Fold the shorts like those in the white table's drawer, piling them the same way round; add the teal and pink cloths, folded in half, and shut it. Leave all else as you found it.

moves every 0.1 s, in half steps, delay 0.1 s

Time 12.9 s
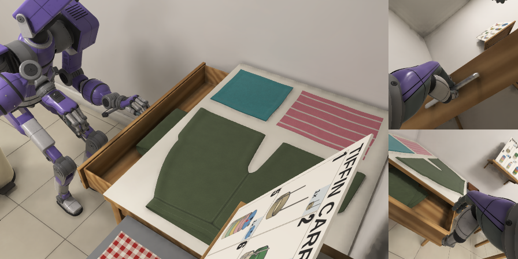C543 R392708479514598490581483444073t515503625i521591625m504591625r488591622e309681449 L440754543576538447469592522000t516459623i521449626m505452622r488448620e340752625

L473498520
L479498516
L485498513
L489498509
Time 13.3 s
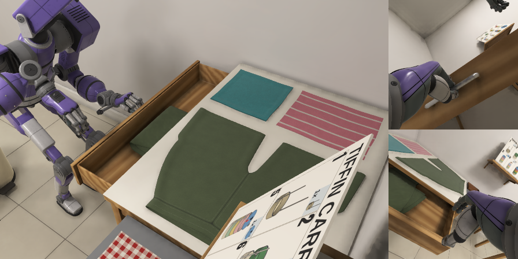C543 R392708479514598490581482444073t515503625i521591625m504591625r488591622e309681449 L432754548576538447469592522000t516459623i520449626m505452622r488448620e335749629

L492498507
hold
hold
hold
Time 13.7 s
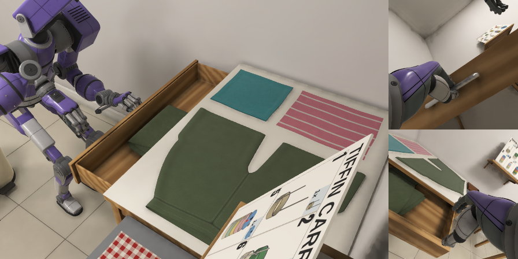C543 R392708479514598490581482444073t515503625i521591625m504591625r488591622e309681449 L431754549576538447469593522000t516459623i520449626m505452622r488448620e334747631

L492498507
L485498513
L479498516e490484523
L479498516
L479498516
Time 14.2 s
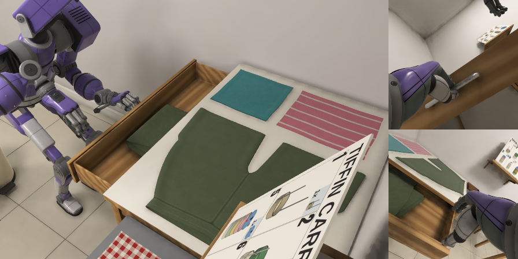C543 R392708479514598490581482444073t515503625i521591625m504591625r488591622e309681449 L428754551576538447469593522000t516459623i520449626m505452622r488448620e332746633

L479498516
L479498516
L481498516
L487498511t505475489i499524488
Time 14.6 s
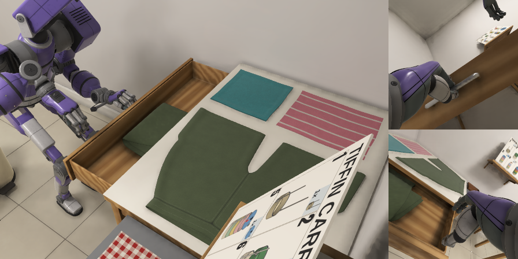C543 R392708479514598490581482444073t515503625i521591625m504591625r488591622e309681449 L424754554576538447469593522000t516459623i520449626m505452622r488448620e330742636

hold
hold
hold
L492498507
L485498513
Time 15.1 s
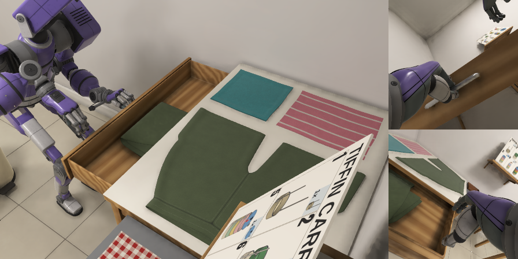C543 R392708479514598490581482444073t515503625i521591625m504591625r488591622e309681449 L422754555576538447469593522000t516459624i520450625m505453622r488449620e329741638

L479500516
L479500516
L479498516
L481498516
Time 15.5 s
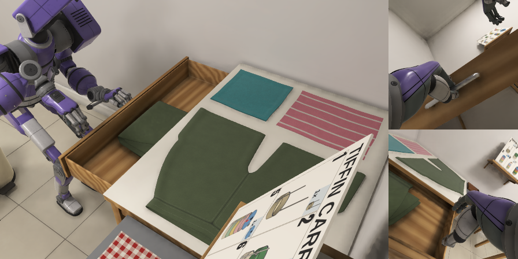C543 R392708479514598490581482444073t515503625i521591625m504591625r488591622e309681449 L419754557576538447469593522000t516459624i520450626m505453622r488449620e326738640

Lr500500501
L496500504t506474488r500501500
hold
hold
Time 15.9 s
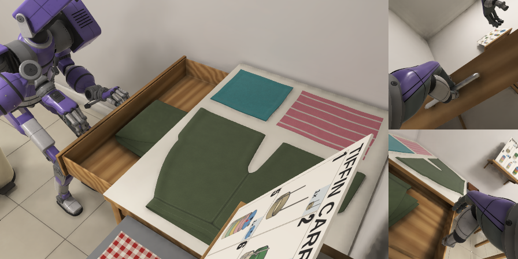C543 R392708479514598490581482444073t515503625i521591625m504591625r488591622e309681449 L416754559576538447469593522000t516460624i520450625m505453622r488449620e325736642

L489500509
L479500516
L473500520
L475500518
L485498513
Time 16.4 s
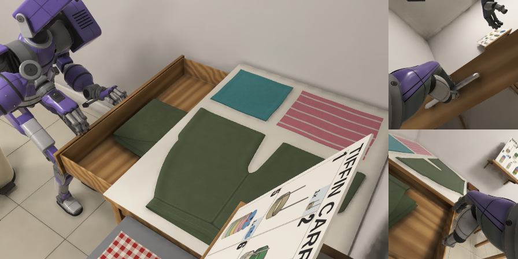C543 R392708479514598490581482444073t515503625i521591625m504591625r488591622e309681449 L413754561576538447469593522000t517459624i520450625m505453622r488449620e323733644

hold
hold
hold
L491500509
L481500516e500482522
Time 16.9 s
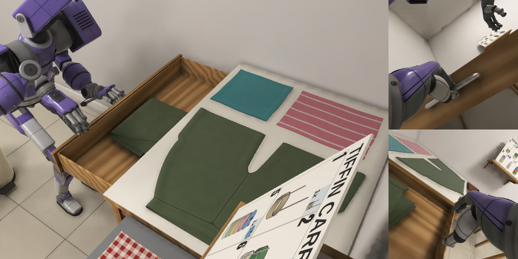C543 R392708479514598490581482444073t515503625i521591625m504591625r488591622e309681449 L411754563576538447469593522000t517460624i520450625m505453622r488449620e322731645

L473498520e504476532
L475498520e507478534
L485500513e506486522
hold
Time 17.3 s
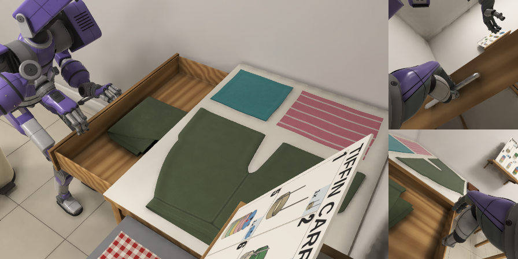C543 R392708479514598490581482444073t515503625i521591625m504591625r488591622e309681449 L408754565576538447469593522000t517460624i520450625m505453622r488449620e322727650

hold
hold
L504498498
L510498495t506475489m500502499e514510503
